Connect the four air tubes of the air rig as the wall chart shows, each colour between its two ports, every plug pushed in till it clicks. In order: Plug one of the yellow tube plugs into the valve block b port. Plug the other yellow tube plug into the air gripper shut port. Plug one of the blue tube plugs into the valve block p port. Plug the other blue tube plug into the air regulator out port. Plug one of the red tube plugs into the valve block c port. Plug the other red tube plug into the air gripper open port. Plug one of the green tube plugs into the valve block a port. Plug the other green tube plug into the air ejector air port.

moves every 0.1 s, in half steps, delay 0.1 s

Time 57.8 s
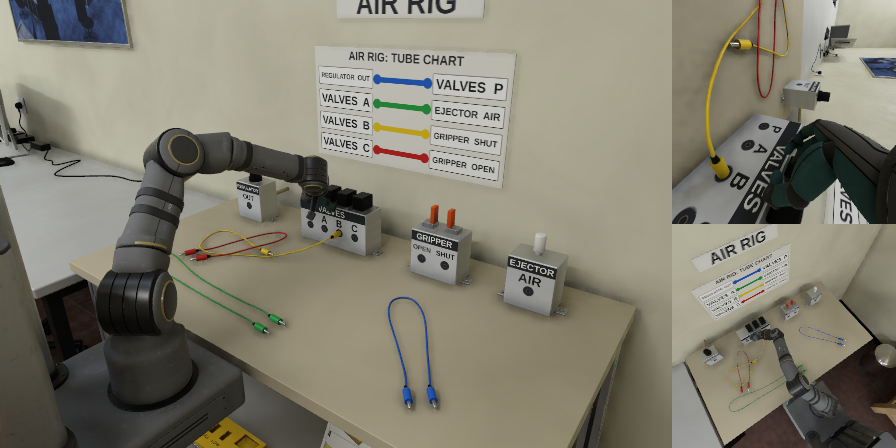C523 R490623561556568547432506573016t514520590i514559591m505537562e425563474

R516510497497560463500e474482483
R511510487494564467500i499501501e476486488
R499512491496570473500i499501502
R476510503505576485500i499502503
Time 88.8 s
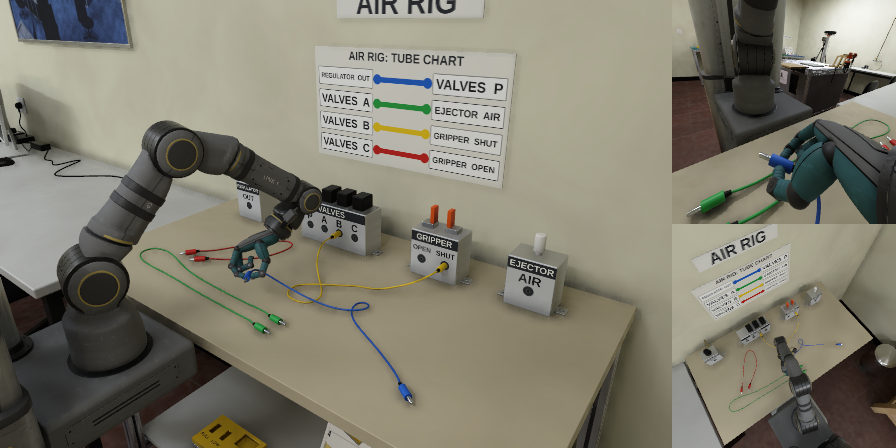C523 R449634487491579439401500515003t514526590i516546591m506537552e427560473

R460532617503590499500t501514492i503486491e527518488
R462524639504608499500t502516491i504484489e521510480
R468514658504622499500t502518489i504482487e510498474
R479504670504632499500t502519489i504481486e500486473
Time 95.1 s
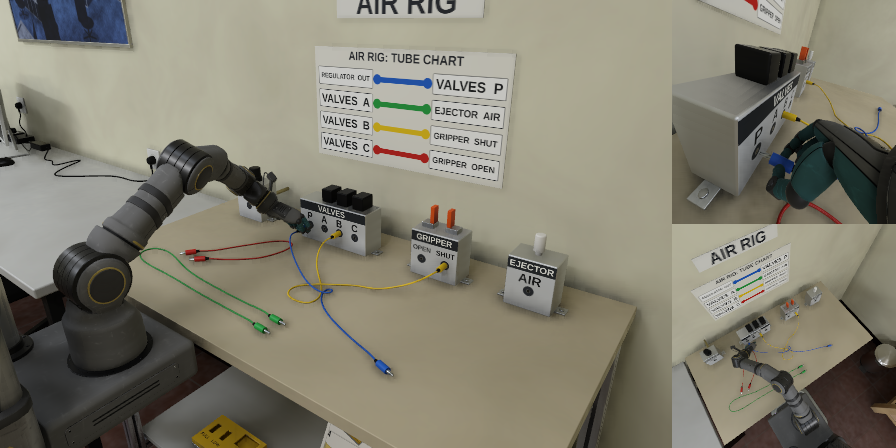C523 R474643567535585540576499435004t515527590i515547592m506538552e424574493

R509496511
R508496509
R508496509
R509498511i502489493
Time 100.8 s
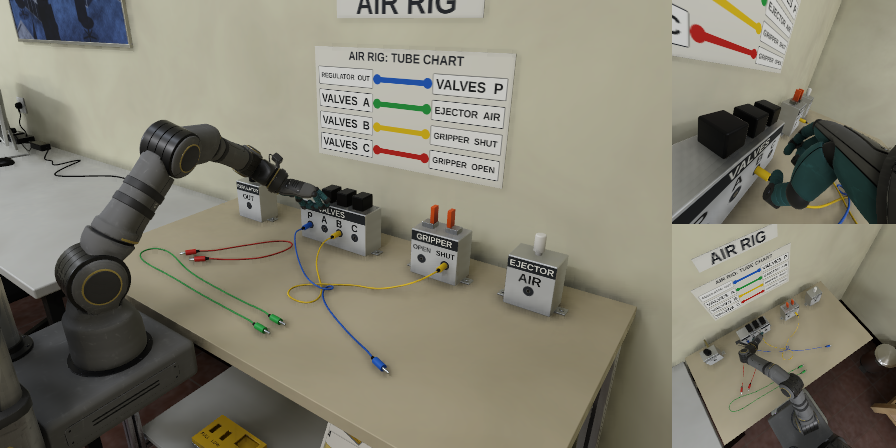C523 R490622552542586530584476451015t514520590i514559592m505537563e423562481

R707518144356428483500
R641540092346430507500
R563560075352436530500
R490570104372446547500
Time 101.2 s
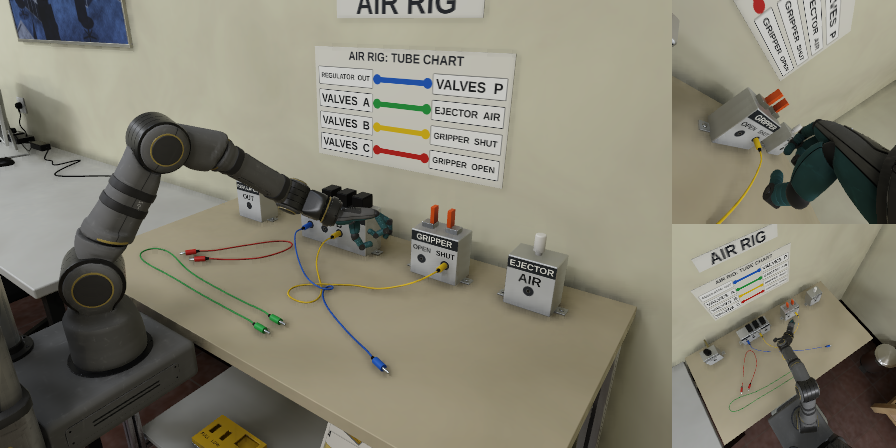C523 R522625497548586481588454514015t514520590i514559592m505537563e423554464

R441568172401458552500
R428552267433472544500
R445532365463484530500
R470516438
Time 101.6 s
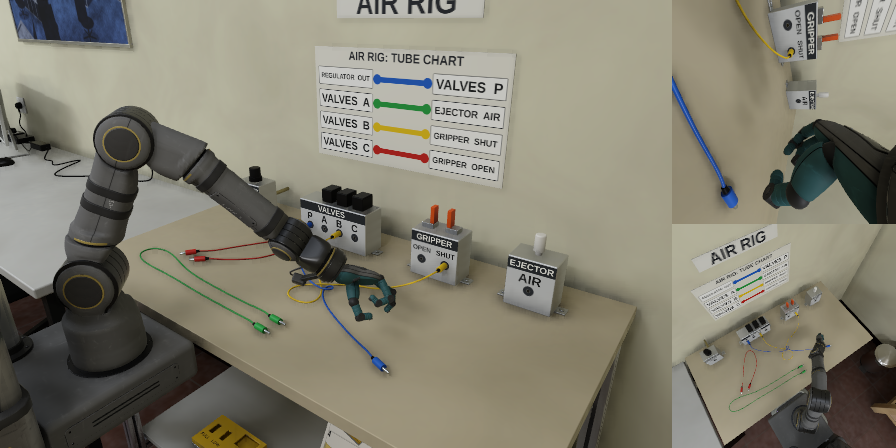C523 R515634446536577447587494550015t514520590i514559592m505537563e417549452

hold
hold
hold
hold
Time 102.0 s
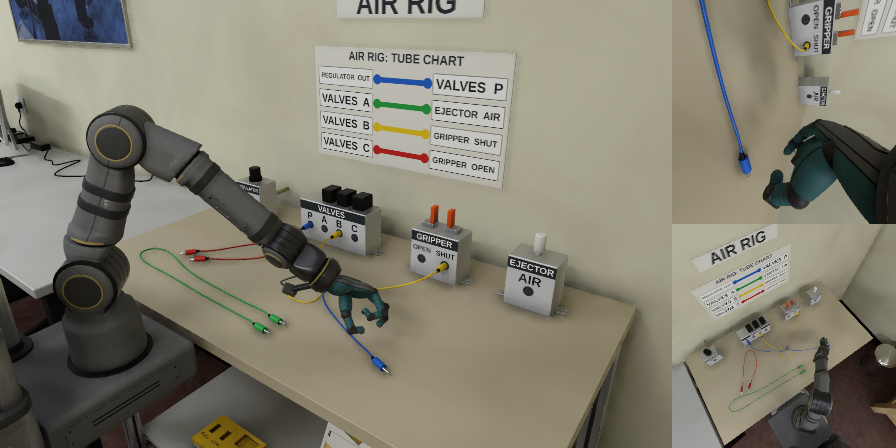C523 R513635441534576444586500551015t514520590i514559592m505537563e415548450

hold
hold
R501500503
hold
hold
R501500503
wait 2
R502500501
R503504499
R506516494
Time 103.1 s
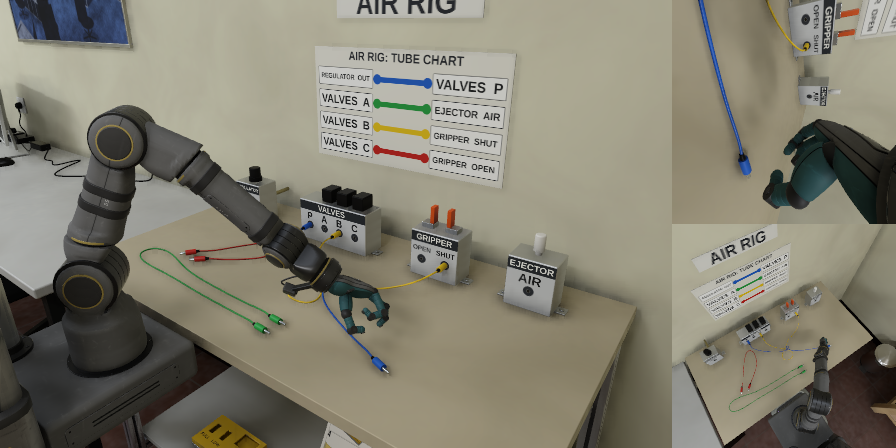C523 R513636442534576444586500551015t514520590i514559592m505537563e415548451

R509532484
R514550475498500499500
R517562472
R516564476
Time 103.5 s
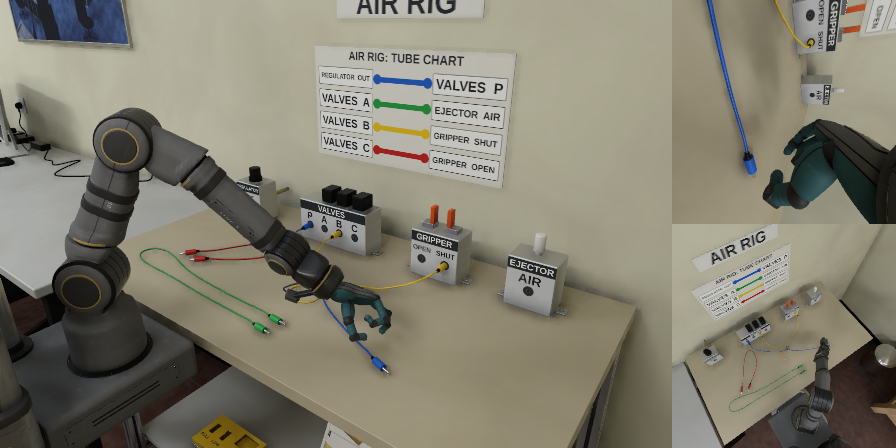C523 R514639440533576444586500551015t514520590i514559592m505537563e419550449

R512558483
R507546492
R503532497
hold
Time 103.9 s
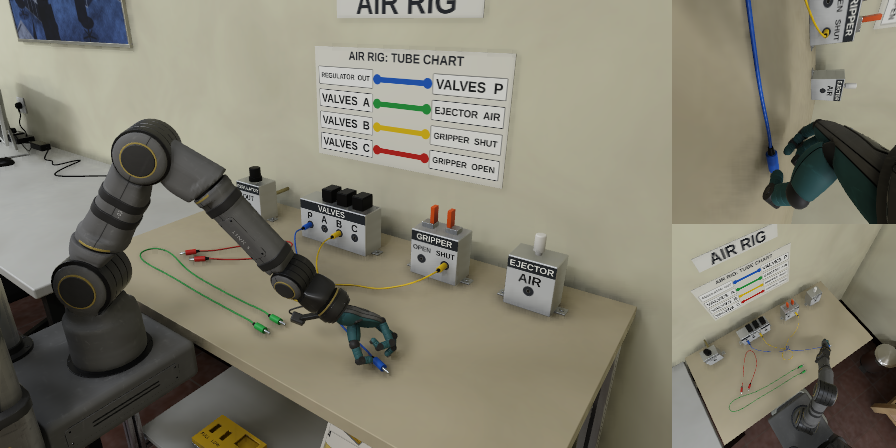C523 R516649436534575443586500551015t514520590i514559592m505537563e426554446

R500508500
hold
Rt500503500i500497500
Rt500505500i500495500
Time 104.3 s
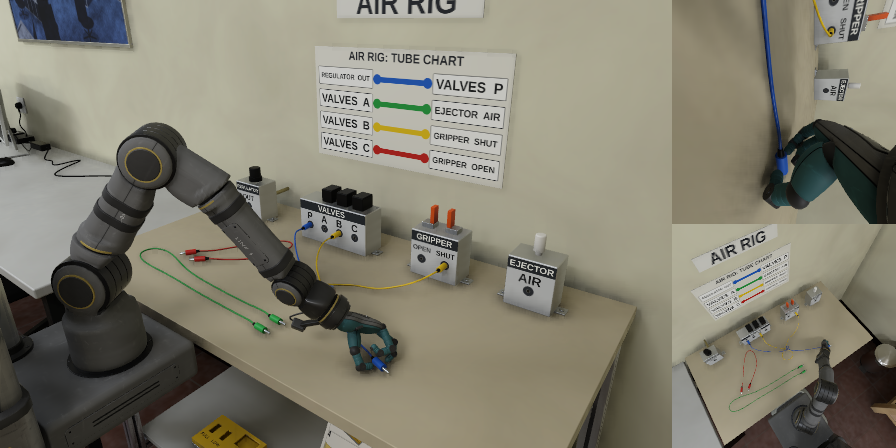C523 R516651436534575443586500551015t514520590i514559592m505537563e428555445

hold
Ri500495500
Ri500495500
Rt500501500i500495500
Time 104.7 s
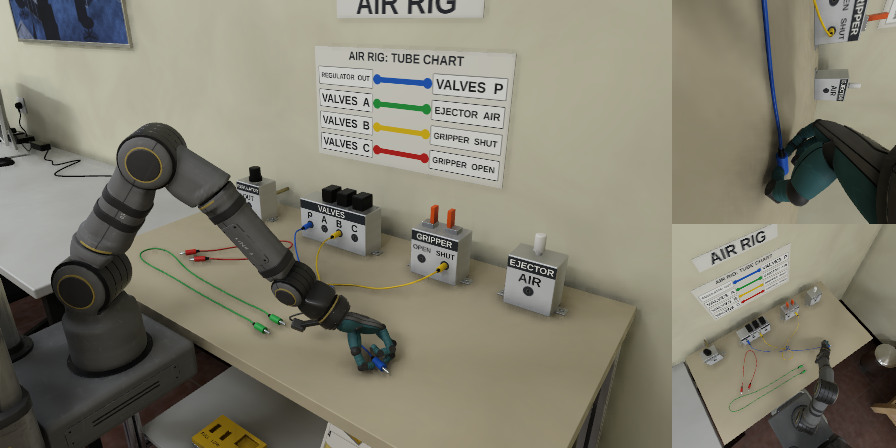C523 R516651436534575443586500551008t514525590i515554592m505537562e428555445

Rt501502500i501495500
Rt501503500i501495500
Rt500503499i501495498
Rt501511494i502488492m500500498
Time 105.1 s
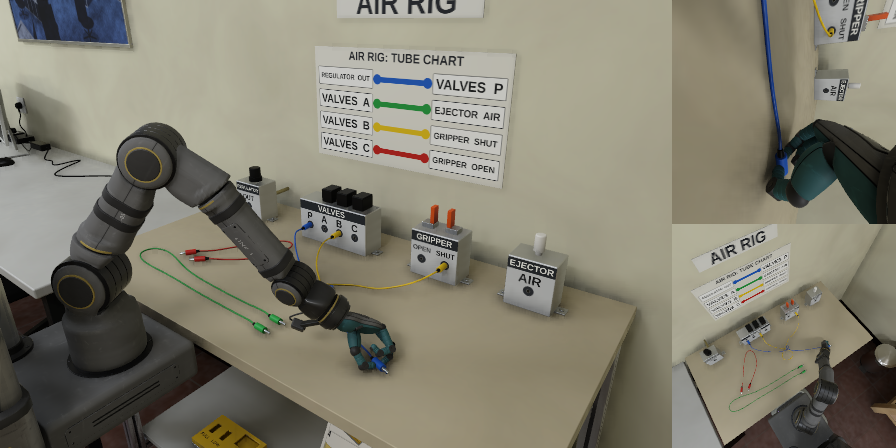C523 R516651436534575443586500551004t515526591i515550593m505537562e428555445

Rt502519489i504482486m500500497
Rt503520487i503481485
Rt503521487i501480485m500500497
Rt504519489i503481487
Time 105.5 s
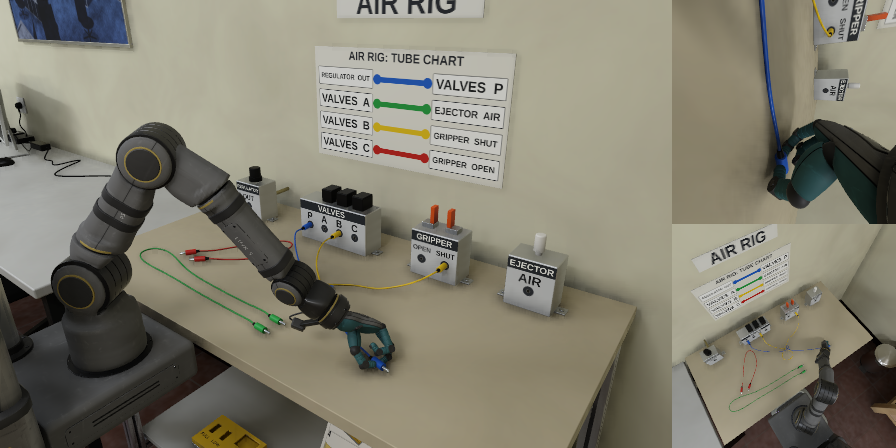C523 R516651436534575443586500551003t514527590i517549592m505537560e427555445

Rt503516492i503484490m500500497
Rt502511494i502488493
Rt501510495i502489494m500500497
hold
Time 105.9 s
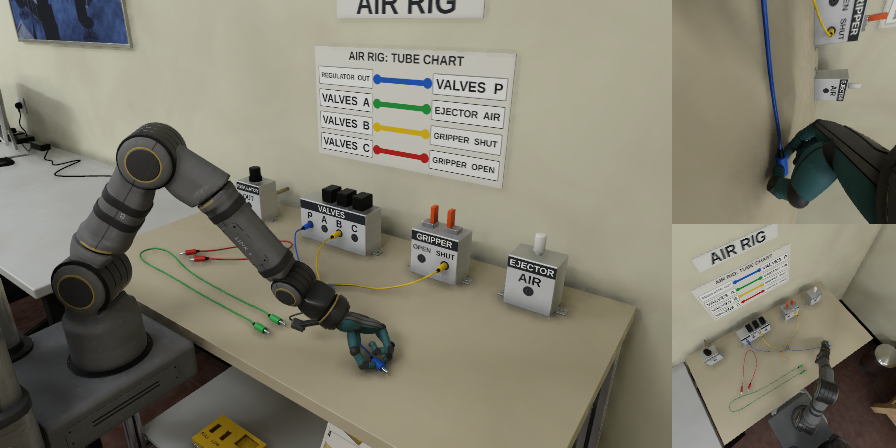C523 R516651436534575443586500551003t515527591i515549592m505537557e427555445

Rm500500498
R495492509
R486480523m500501498
R474462542500498500500
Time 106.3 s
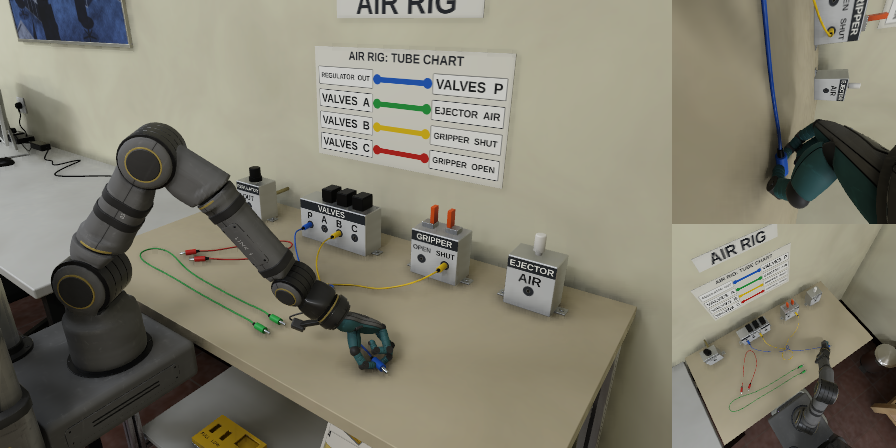C523 R516651436534575443586500551003t515527591i515549592m505537554e427555445

R465446558500492500500
R456436572500486500500
R452432579500480500500
R445436587499476502500
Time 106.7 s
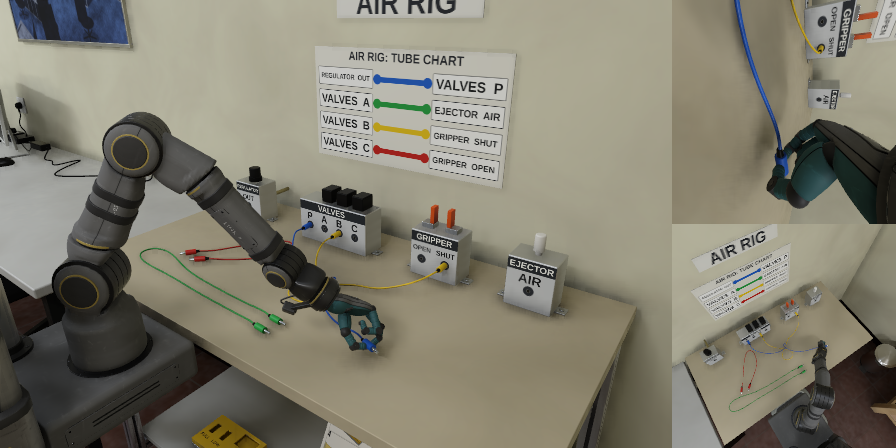C523 R511644444536575444584500554004t515527591i515548592m505538553e420550449

R439444598499472502500t502513493i503488492
R431458610501468503500t502515492i503486491
R424474620502462501500t502517490i504484489
R419488627502458501500t502519489i504482487
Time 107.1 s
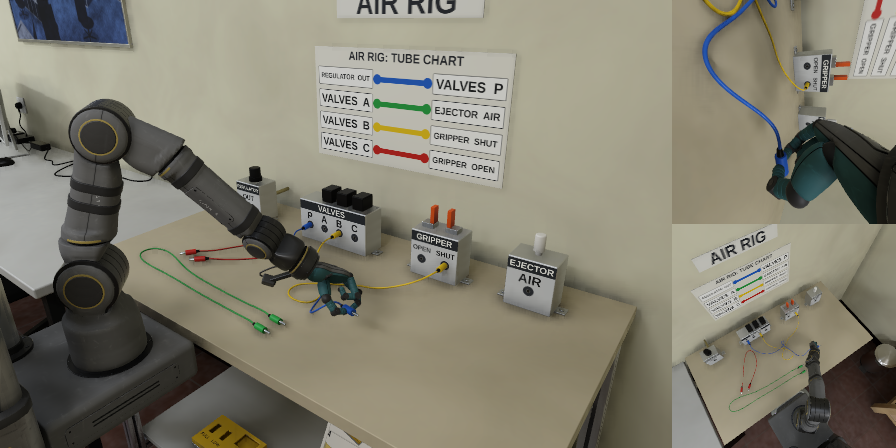C523 R504635456542575449577500564004t515527590i515548592m505538553e406545451

R416496631500454500500t503521487i505480485
R415500633499452502500t503522486i505480484
R415500633499450502500
R415502633499448502500
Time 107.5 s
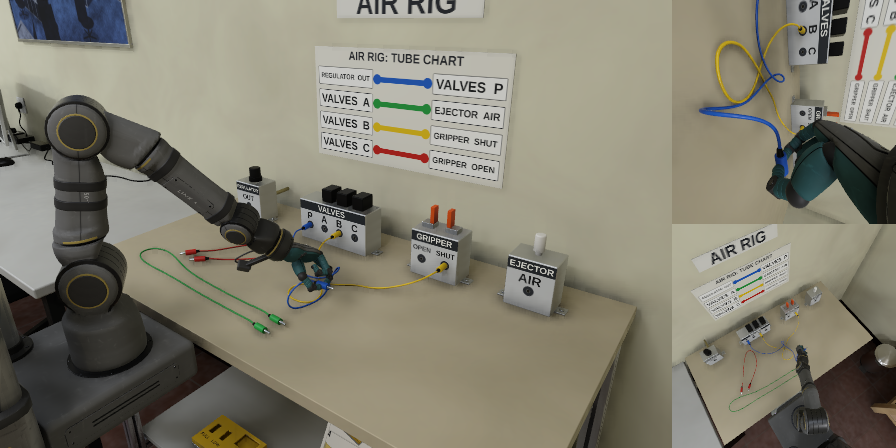C523 R490633479554575462558500581004t515527591i515548592m505538553e397544451

R415500633501446503500
R415500633501444503500
R415500633501442503500
R415500633501442503500
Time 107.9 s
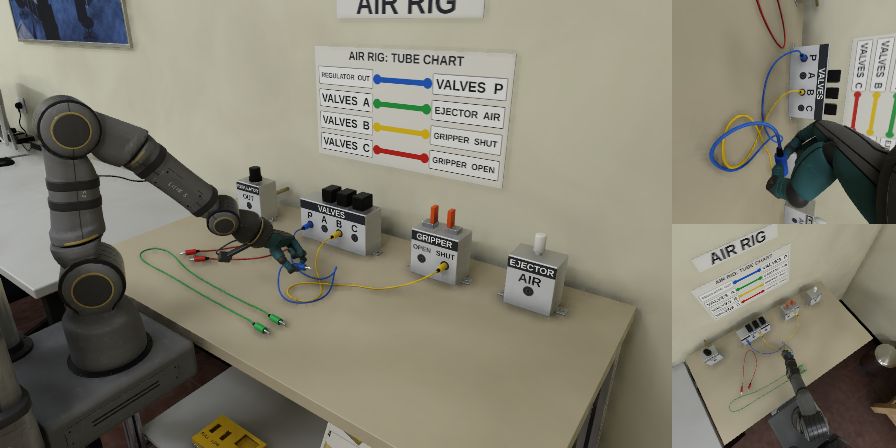C523 R477633500562575478533501594003t516527591i515548592m505538553e393544451

R415500634501442503500
R415500634502442501500
R417500635502440501500
R417502635500440500500
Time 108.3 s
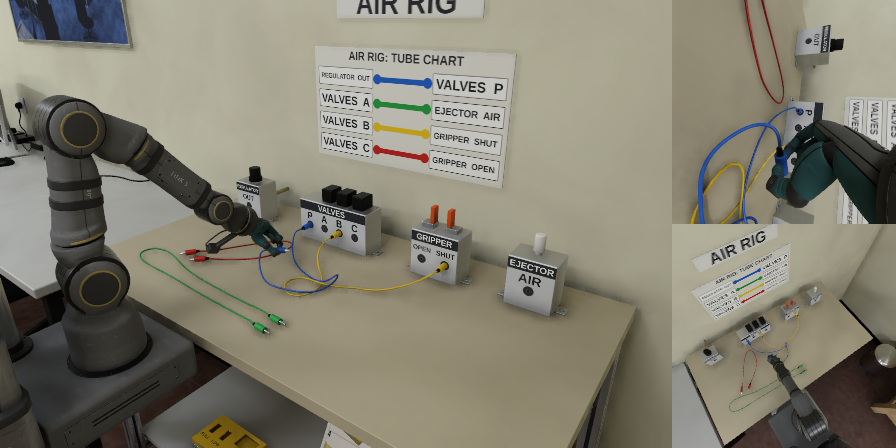C523 R465633518565576495507501600003t516527591i515548592m505538553e394544453

R417502635499442502500
R417502635499444502500
R417502633501444503500e554516549
R419502634501446503500
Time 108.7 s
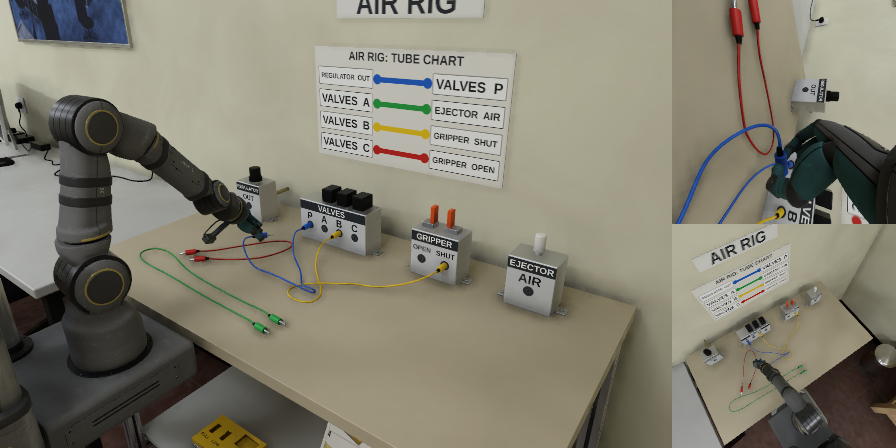C523 R450633542563576517472501596003t516527591i515548592m505538553e399545459

R421502634501448503500
R426502625501452503500
R434498613504460501500e585544542
R444496602504466501500e547538551
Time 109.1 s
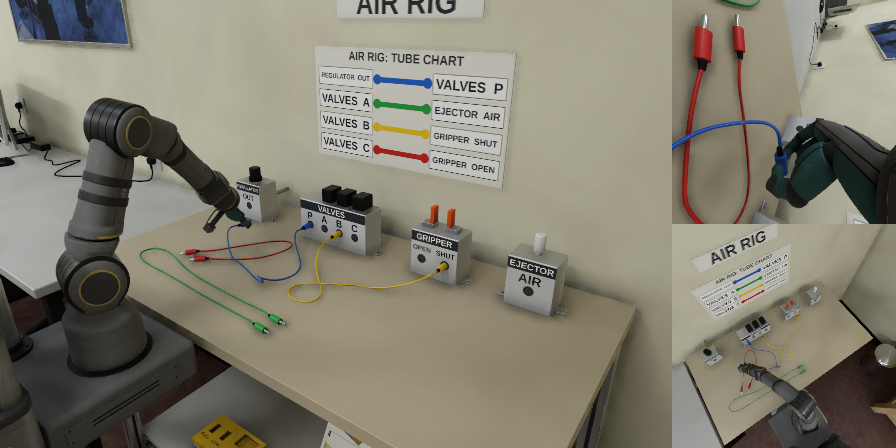C523 R437634563555577533446502584003t516527591i515548592m505538553e409549467

R444494602504468501500e505532571
R437496612502466501500e473534590
R436504620500466500500e470542600
R446514621498470499500e476558600
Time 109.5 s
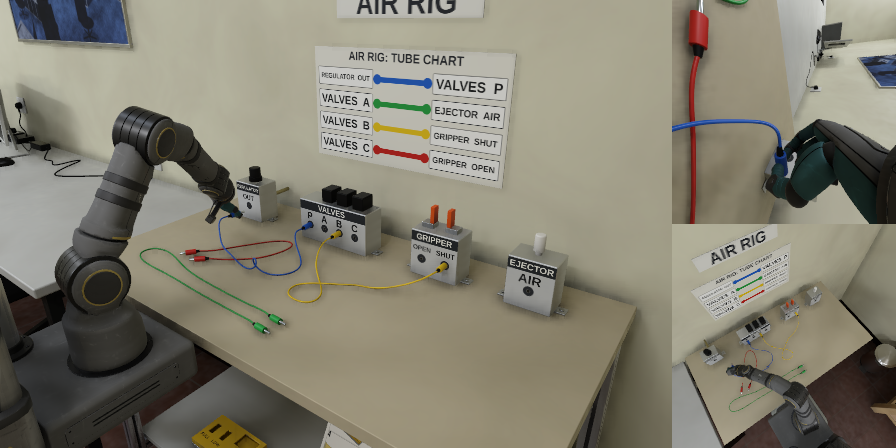C523 R427634580547576544431500573003t516527591i515548592m505538553e414554476

R470526606500476500500e492566590
R498538585500482500500e507568576
R518540562502488501500
R526538544
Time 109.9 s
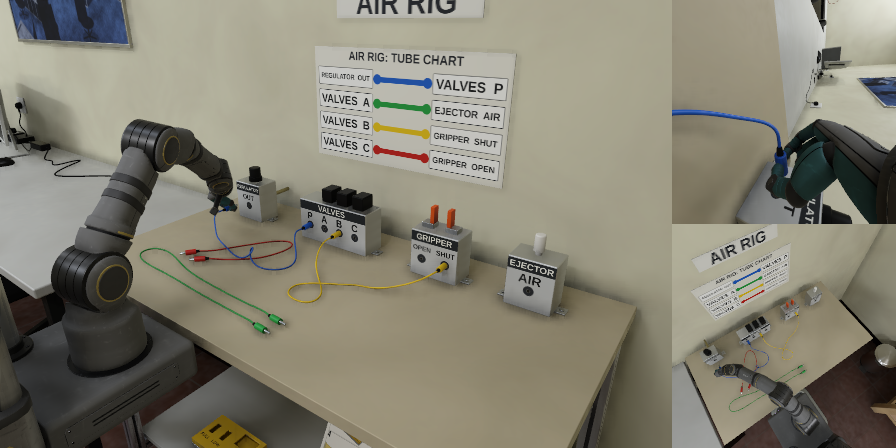C523 R420637597540577550421501562003t516527591i515548592m505538553e411563491

R522528528t501522485
hold
R509506505t500518488i504483488m500500499
Rt499514492i503486492
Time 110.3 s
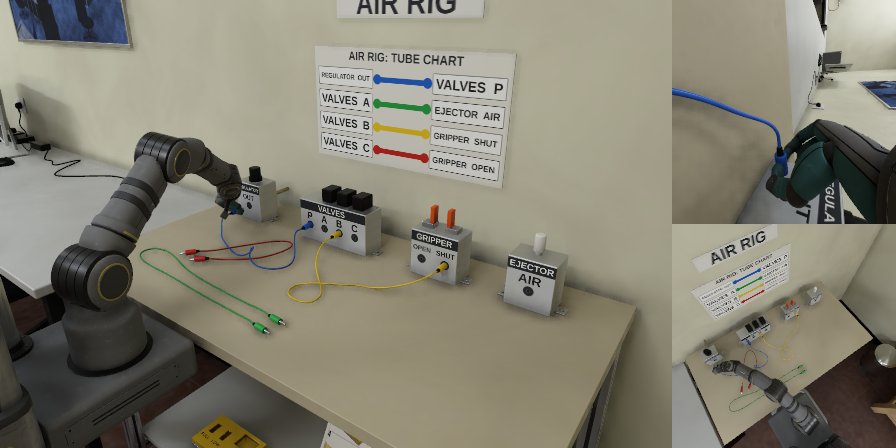C523 R423642603538577551420500559003t516527591i515548592m505538553e413570497

Rt498510494i502489494
Rt499510494
hold
hold
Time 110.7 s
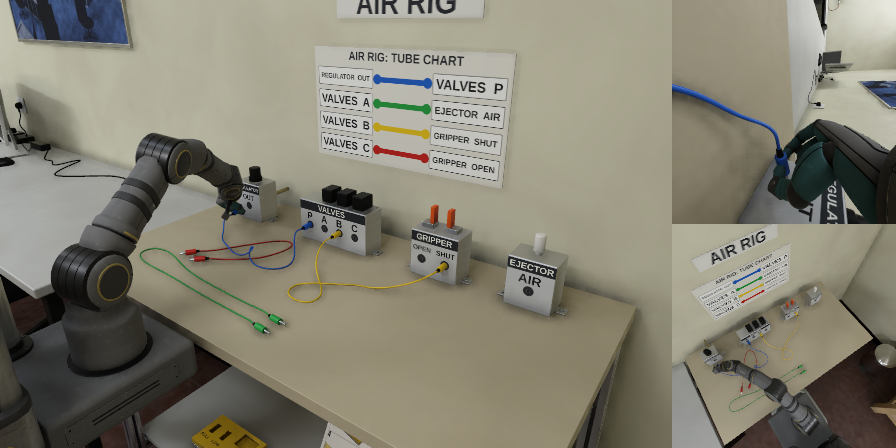C523 R423643604538577552420500560003t513527590i515549593m505538552e413570497

R501498498
hold
hold
R505496504494506504500
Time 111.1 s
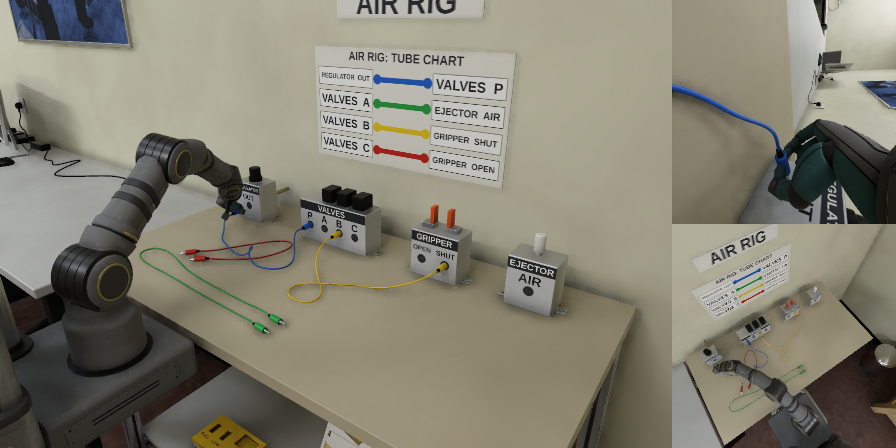C523 R423643604538577552420500560003t513527590i515549593m505538552e413570497

R510494509489510509500
R514494515486512510500
R514494515489510509500
R515496513492508504500
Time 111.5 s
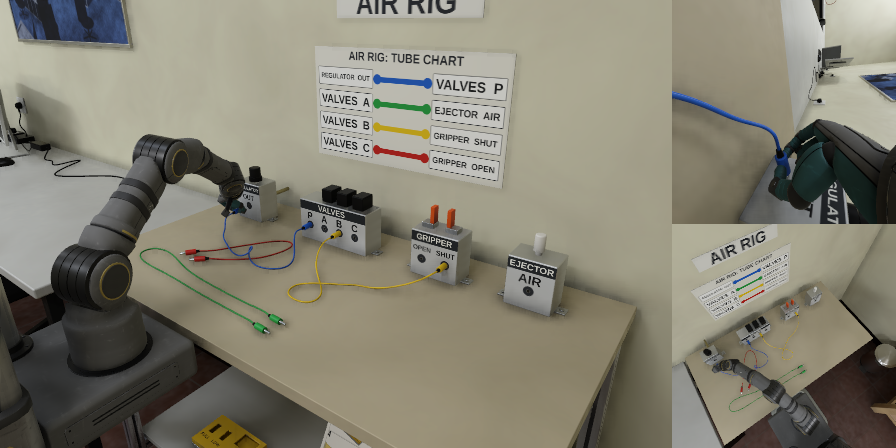C523 R424642605538580547422500563003t513527590i515549593m505538552e411571499

R511496512
R510498509
R510498509
R510498507
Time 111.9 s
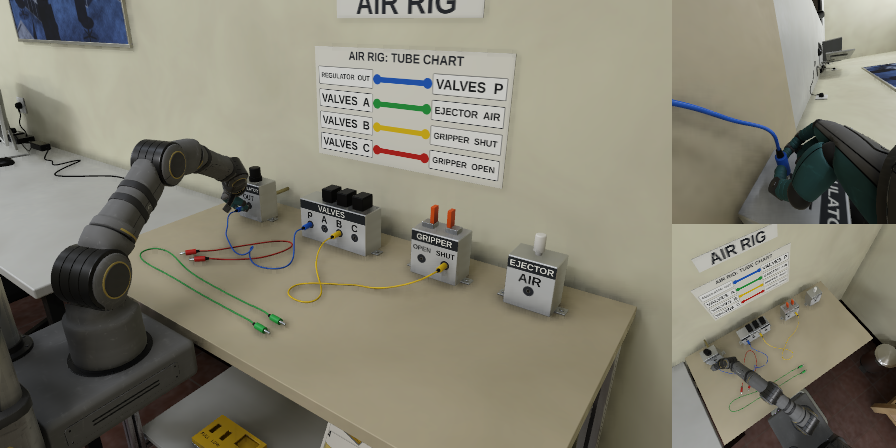C523 R426642607538582543424501565003t513527590i515549593m505538552e409574501

R510498507
R512500508t502510496i502489493m500500501
R513498511
R515498511t503511495i502488492
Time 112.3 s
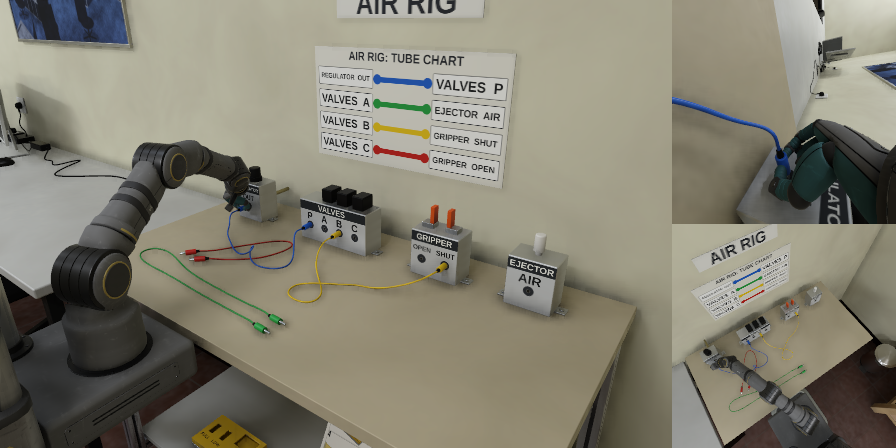C523 R427642608538582543424501565003t513527590i515549592m505538552e409576502

R517498512t503513494i503486491
R517500512t503515493i502485490
R519500512t503517491i503483488
R522500511t503519490i504481486
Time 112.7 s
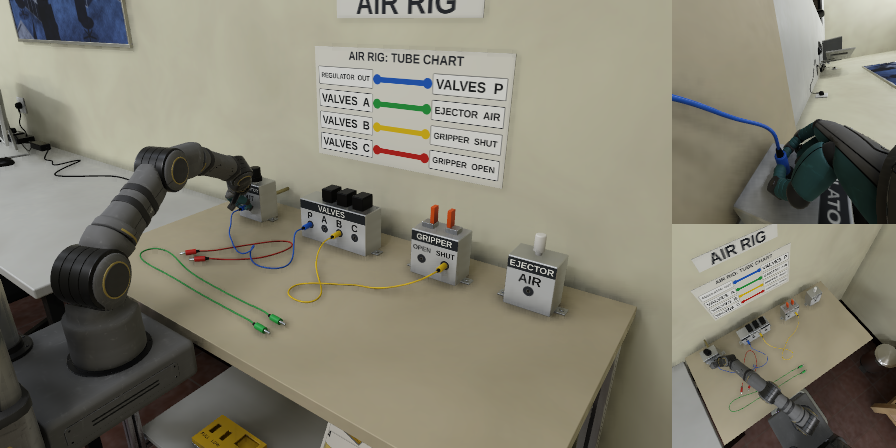C523 R428642609537582543424501565003t514527589i516548592m505538553e409578503

R522498511t503521488i505480484
R522496509
R522498509
R517498505
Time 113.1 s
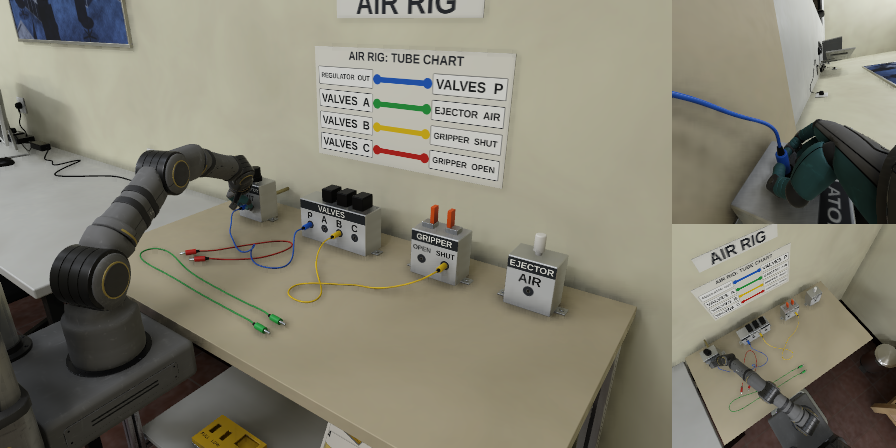C523 R429642611537582543424501565002t516528589i515549592m505538553e410580504

hold
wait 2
R508500501
R501504496
R498504493
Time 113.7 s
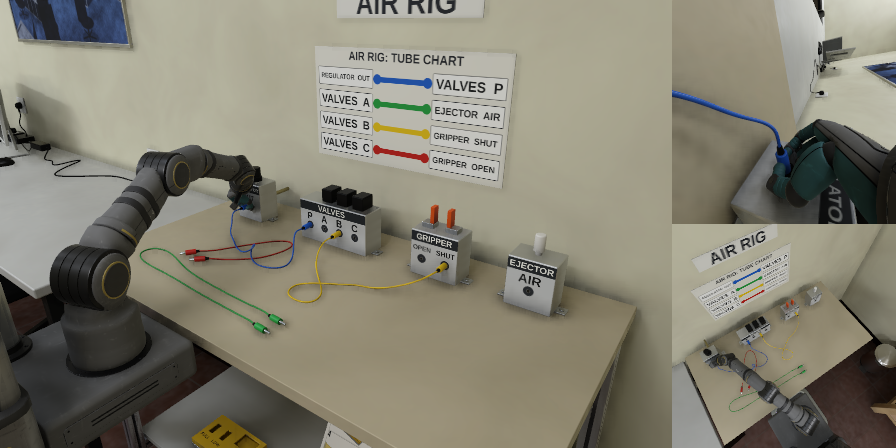C523 R429642611537582543424501565002t516528589i515549592m505538553e410581505

R498504493
R498502493
Rt503515492i504483488m500500499
R501500498
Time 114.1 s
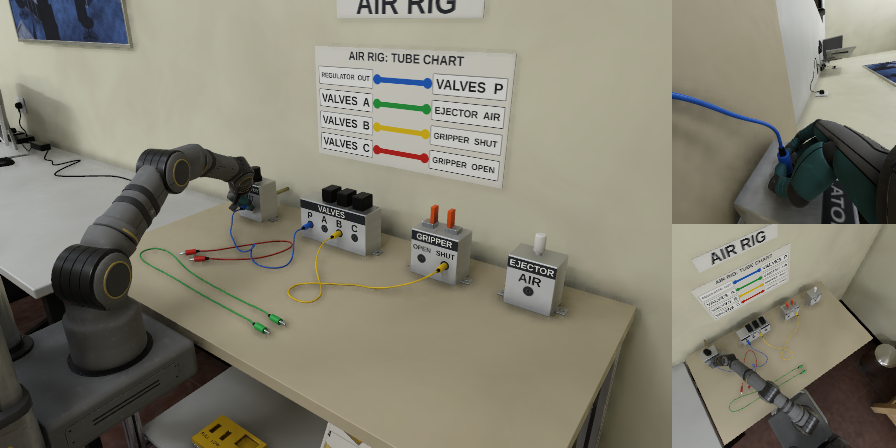C523 R429643610538582543424501565001t514529589i515548592m505538553e409579504

R503500503t502512494i503486491
Rt501504498i501495497m500500501
Rt500499500i500501500m500500501
hold
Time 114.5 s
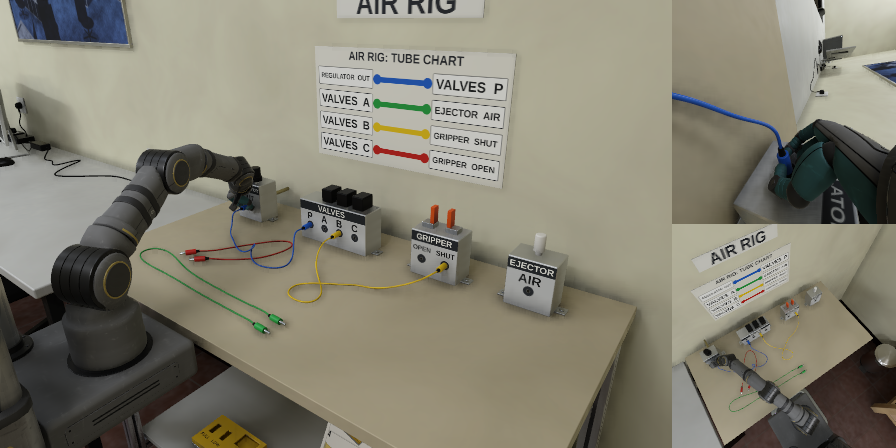C523 R429643610538582543424501565002t514528589i515548592m505538552e409579504

Rt500499500i500501500
Rt500498500i500502500
Rt499494502i499507500m500500501
Rt499490502i498509499m500499505
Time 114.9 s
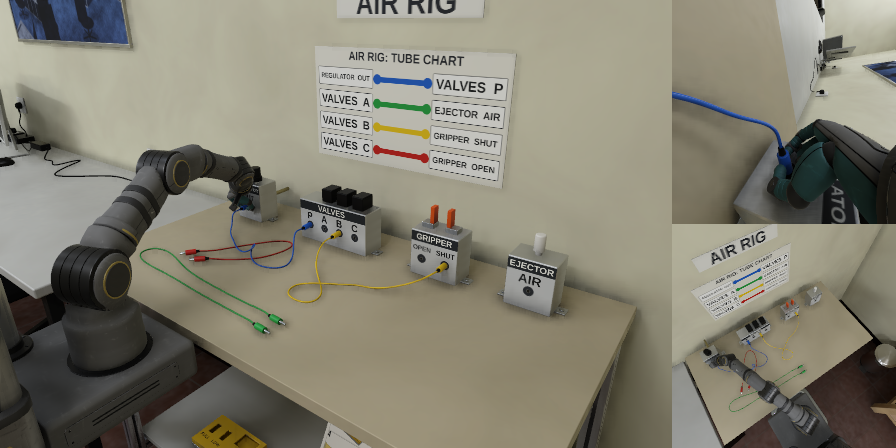C523 R429643611538582543424501565005t514527589i515550592m505538553e409580504

Rt500493501i499507499m500500505
Rt501498500i500503500m500500505
R503498499m500500505
R504496495
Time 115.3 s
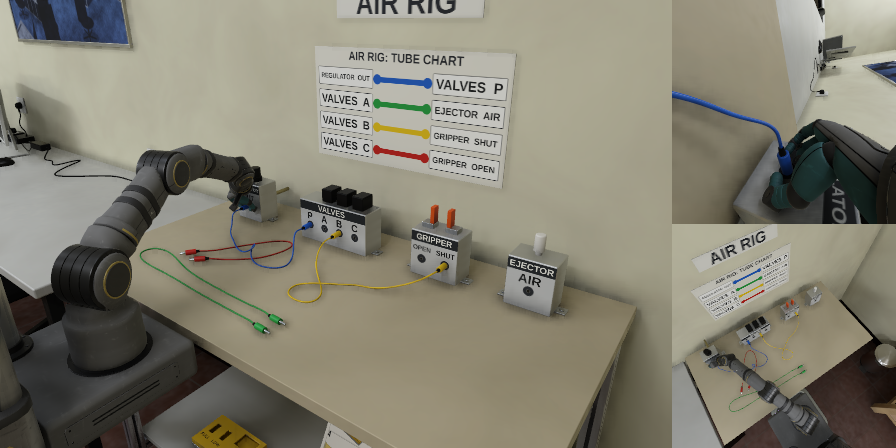C523 R429643611538582543424501565017t514518590i514559591m505537558e409580504

R504490493t500501500
R500476487m500500501
R495460484499500502500
R488442467494506506500
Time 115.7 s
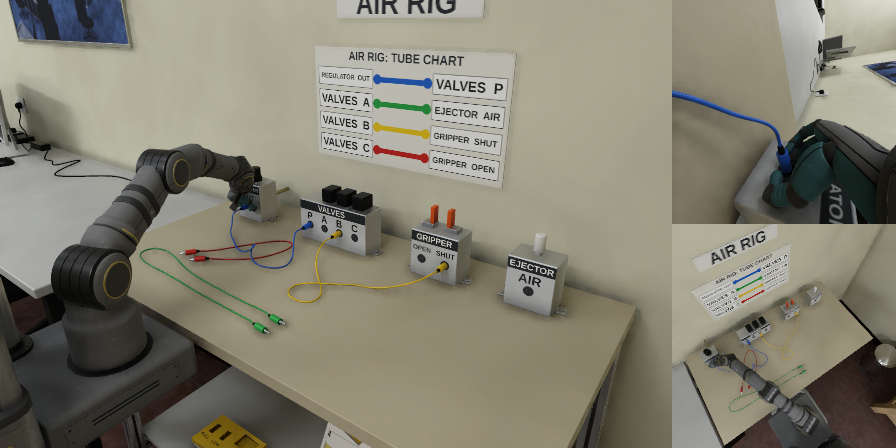C523 R430642610538582543424501565016t514520590i514559592m505537562e409579504

R484430446485512514500
R483438421472522527500
R486454401464530539500
R490474394458536547500e489448456
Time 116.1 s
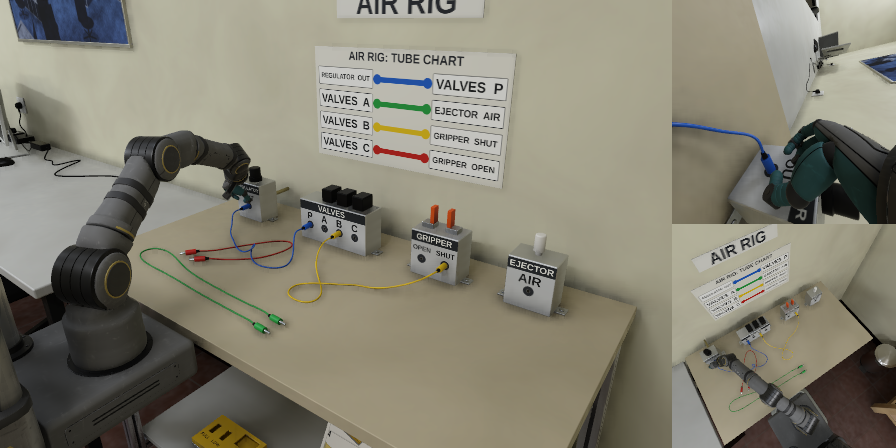C523 R428634605536585538426500568016t514520590i514559592m505537562e406570499

R492482394456538551500
R494488399458538554500
R495488404461538557500
R496490406464538560500
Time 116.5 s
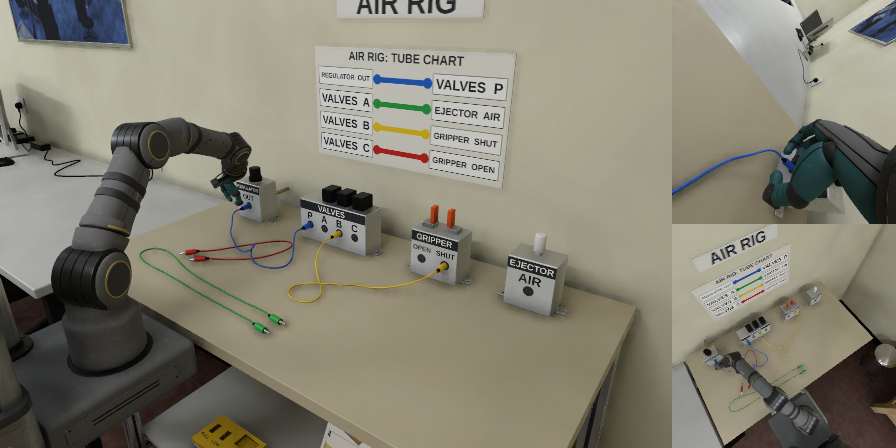C523 R425630588519597514440500580016t514520590i514559592m505537562e405562493

R498490407467540563500
R498492407471538564500
R499494405473538565500
R496502400477538566500
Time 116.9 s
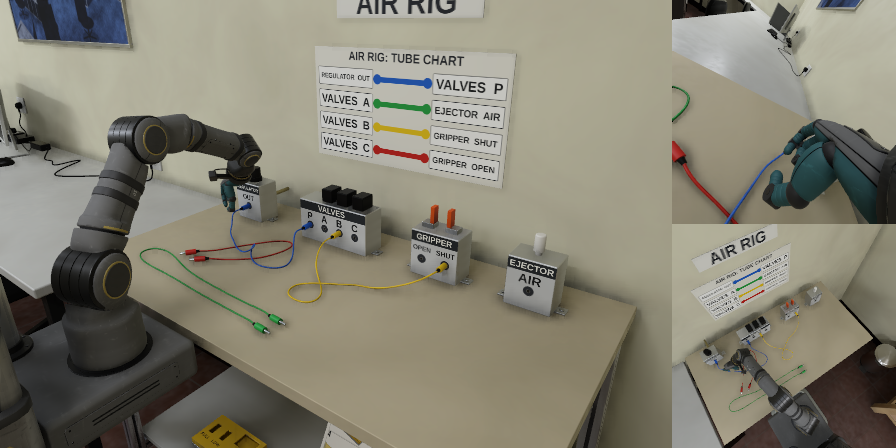C523 R423628571484598493460500592016t514520590i514559592m505537562e406558487

R496512396481538565500
R495534398484536562500
R495554406488532557500
R495564423492524544500
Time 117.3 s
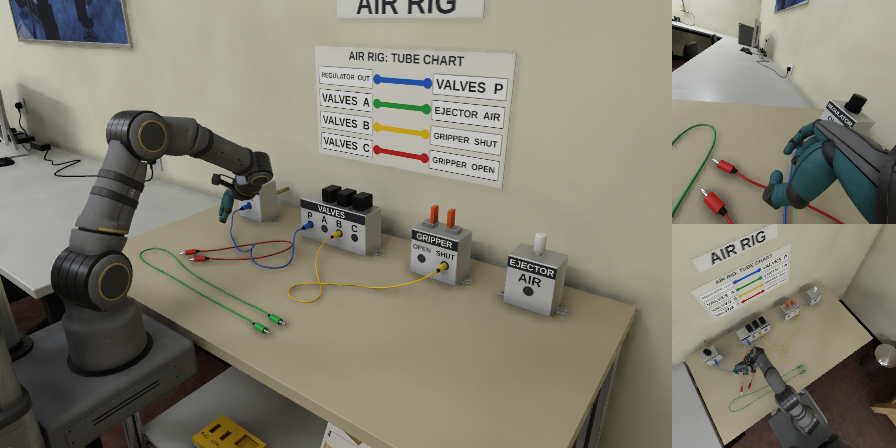C523 R421629556450586490480500598016t514520590i514559592m505537562e409555481

R496560442495516530500
R497540463
R498522480
hold
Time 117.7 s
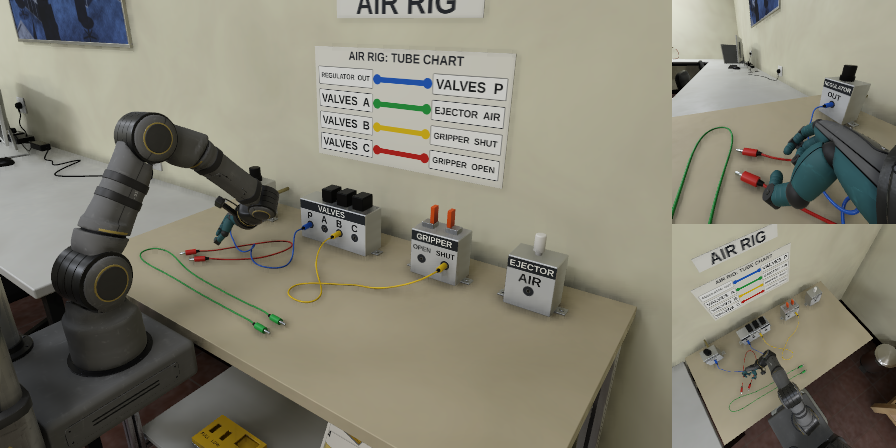C523 R420638545433574494491500600016t514520590i514559592m505537562e413556480

hold
hold
R485508500
R467518498502500501500
R446532497
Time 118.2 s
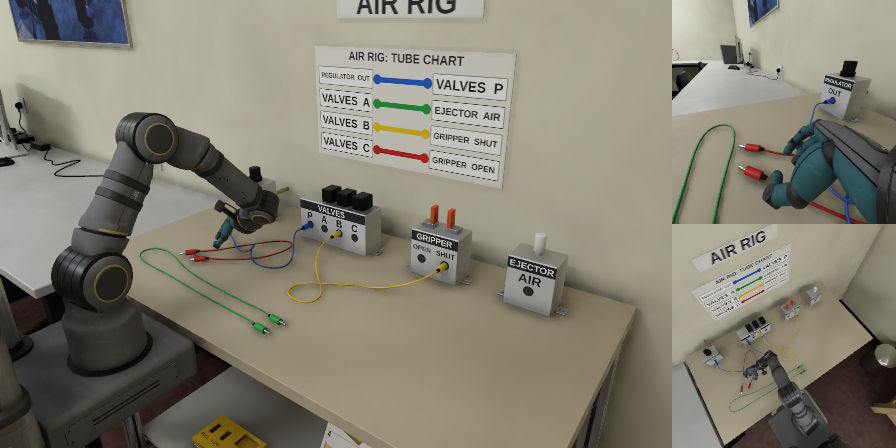C523 R420639544432573494491501600016t514520590i514559592m505537562e413556480

R434540496
R440548498
R457552497
R475546498
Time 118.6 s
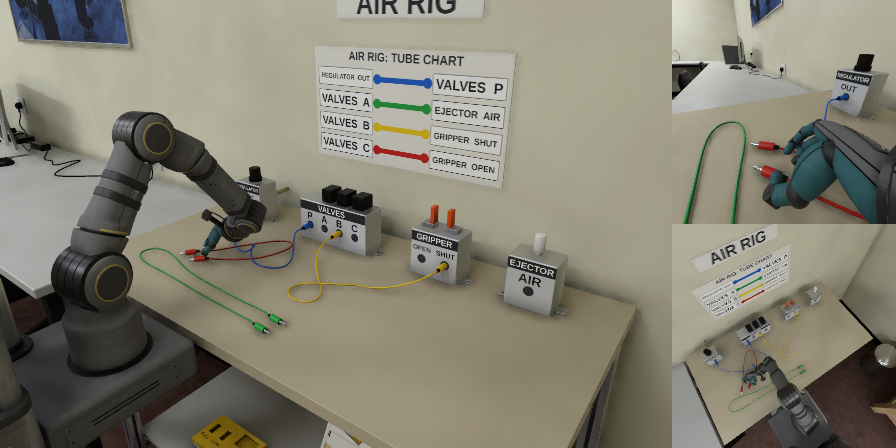C523 R410645544432573494491500600016t514520590i514559592m505537562e411556481

R490536499
hold
hold
hold
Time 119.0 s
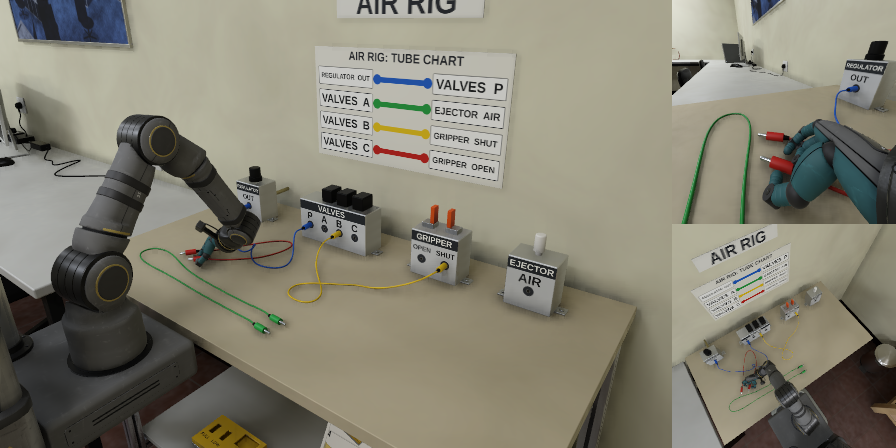C523 R407651544432573494491500600016t514520590i514559592m505537561e412558483

Rt500503500i500497500m500499502
Rt500505500i500495500
Ri500495500m500500501
Rt500501500i501495500
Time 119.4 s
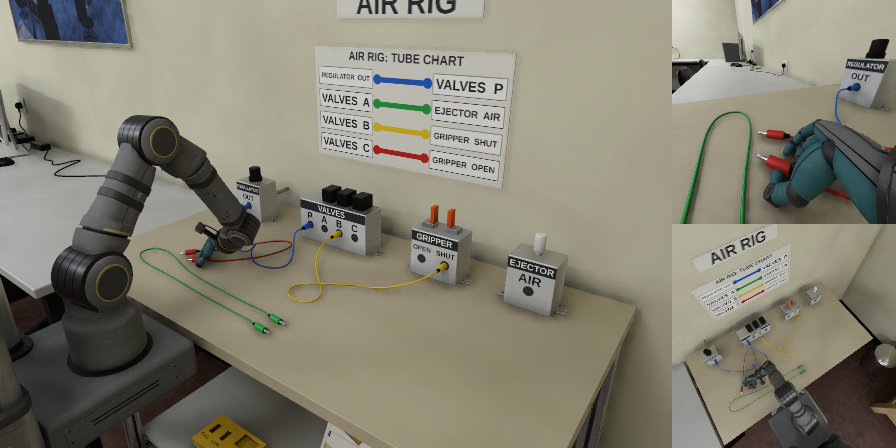C523 R407652544432573494491500600012t514522591i514557592m505536562e413558484

Rt500497500i501495500
Ri501495500
Ri501495500
Ri500495500
